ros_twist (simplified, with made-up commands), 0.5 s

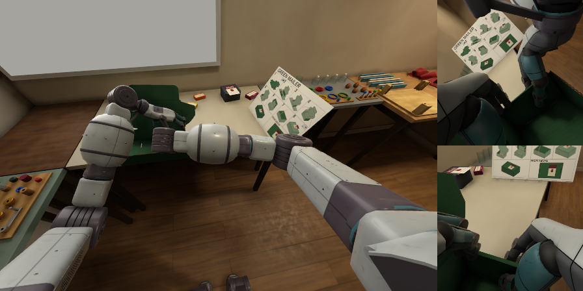R 681 63 44, 50 28 -82, 14 -96 -24, 7, tips 26 40 152, 32 67 154, 6 68 154. L 745 128 98, 18 -6 -98, -6 100 -7, 82, tips 21 -8 154, 29 -111 154, 6 -108 154. Base. Head -10 50. Camera 172 -14 619, 63 -11 -77, -17 -98 0

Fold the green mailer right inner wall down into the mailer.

right_twist: {linear: {x: 0.000, y: 0.000, z: -0.003}, angular: {x: 0.00, y: 0.00, z: 0.00}}
right_gripper: {position: 0.000}
right_thumb: {thumb_x: -0.001, thumb_y: -0.003, thumb_z: 0.002}
right_index: {index_x: -0.002, index_y: -0.005, index_z: -0.002}
right_middle: {middle_x: 0.000, middle_y: 0.000, middle_z: 0.000}
left_twist: {linear: {x: 0.001, y: 0.000, z: -0.010}, angular: {x: 0.00, y: 0.00, z: 0.00}}
left_gripper: {position: 0.071}
left_thumb: {thumb_x: 0.000, thumb_y: 0.000, thumb_z: 0.000}
left_index: {index_x: 0.001, index_y: 0.009, index_z: 0.002}
left_middle: {middle_x: 0.000, middle_y: 0.000, middle_z: 0.000}
cmd_vel: {linear: {x: 0.000, y: 0.000}, angular: {z: 0.000}}
head: {pan: 0.00, tilt: 0.00}
